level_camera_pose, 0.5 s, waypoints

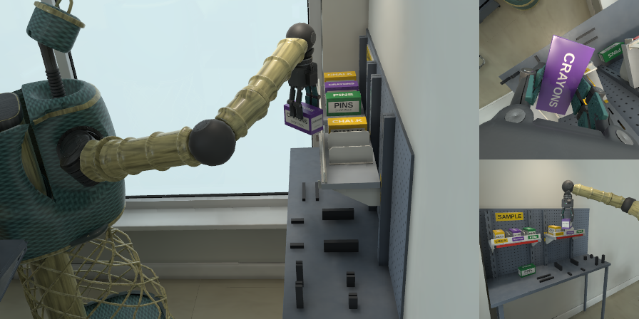R 140 700 1581, 1 100 0, 79 -1 61, 55. Base. Camera 1898, -4 48 88, 100 9 0
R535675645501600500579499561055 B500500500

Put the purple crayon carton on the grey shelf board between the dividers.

R551668627500600501541499591053
